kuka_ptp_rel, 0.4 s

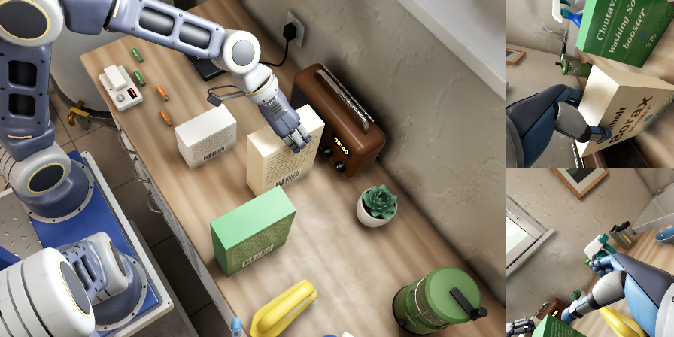R joints 96 16 4 142 89 90 -60, 403 -402 243, 81 57 9, 58 -81 -10, 81, tips 13 -10 103, 18 89 104, 3 90 105, -11 90 102. L joints 11 17 34 107 36 31 -105, 662 -97 195, 39 1 -92, 0 100 1, 57, tips 14 -7 105, 18 -80 107, 4 -74 105, -11 -75 102. Torso joints 491. Camera 322 -438 964, 27 36 -89, 84 -55 4

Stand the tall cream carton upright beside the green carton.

R: PTP_REL {A1 0.04, A2 0.05, A3 -0.03, A4 0.00, A5 -0.06, A6 0.05, A7 -0.05}
L: PTP_REL {A1 -0.58, A2 -2.30, A3 -1.03, A4 -3.18, A5 -2.01, A6 4.57, A7 3.90}
L: GRIP(42.5)
L: SET_thumb({thumb_x -0.9, thumb_y -0.5, thumb_z -0.9})
